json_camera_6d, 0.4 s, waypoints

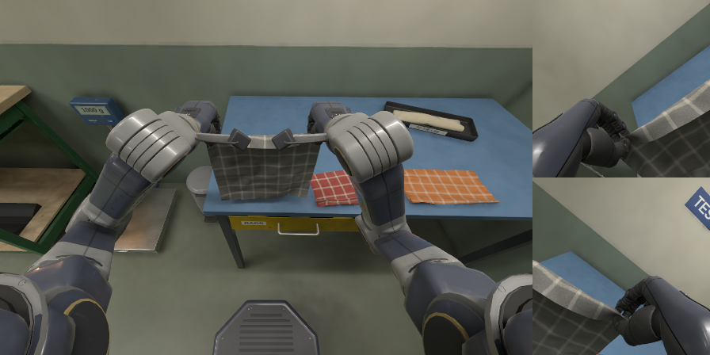R 110 -96 472, 0 24 97, 1 -97 24, 0, tips 16 43 122, 21 57 125, 4 55 125, -13 51 122, -27 54 109. L -122 -96 473, 1 25 97, -1 97 -25, 0, tips 17 -43 123, 22 -57 125, 4 -54 124, -13 -51 122, -27 -52 109. Base. Head 0 52. Camera 1463, 0 -61 -79
{"right": {"position": [0.110, -0.096, 0.472], "rotation": [-1.000, -0.006, 0.002, 0.006, -0.970, 0.242], "gripper": 0.000, "thumb": [0.016, 0.043, 0.122], "index": [0.021, 0.057, 0.125], "middle": [0.004, 0.055, 0.125], "ring": [-0.013, 0.051, 0.122], "little": [-0.027, 0.054, 0.109]}, "left": {"position": [-0.122, -0.096, 0.473], "rotation": [1.000, 0.010, -0.008, -0.012, 0.969, -0.245], "gripper": 0.000, "thumb": [0.017, -0.043, 0.123], "index": [0.022, -0.057, 0.125], "middle": [0.004, -0.054, 0.124], "ring": [-0.013, -0.051, 0.122], "little": [-0.027, -0.052, 0.109]}, "base": [0.000, 0.000, 0.000], "head": [0.000, 0.908]}

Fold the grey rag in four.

{"right": {"position": [0.110, -0.092, 0.496], "rotation": [-1.000, -0.005, 0.002, 0.006, -0.952, 0.305], "gripper": 0.000, "thumb": [0.017, 0.053, 0.118], "index": [0.020, 0.049, 0.122], "middle": [0.004, 0.053, 0.123], "ring": [-0.013, 0.051, 0.122], "little": [-0.028, 0.054, 0.109]}, "left": {"position": [-0.122, -0.092, 0.497], "rotation": [1.000, 0.008, -0.008, -0.010, 0.951, -0.308], "gripper": 0.000, "thumb": [0.016, -0.054, 0.119], "index": [0.021, -0.047, 0.121], "middle": [0.004, -0.052, 0.123], "ring": [-0.013, -0.051, 0.122], "little": [-0.027, -0.052, 0.109]}, "base": [0.000, 0.000, 0.000], "head": [0.000, 0.908]}
